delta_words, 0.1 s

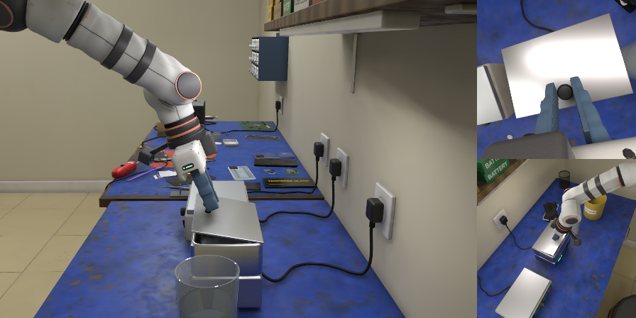R -47 277 752, 35 94 2, 5 0 -100, 21. Camera 446, 0 26 97, 100 -1 0

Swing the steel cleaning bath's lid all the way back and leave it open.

R right 12 up 21 away 1 tipright 2 close 6
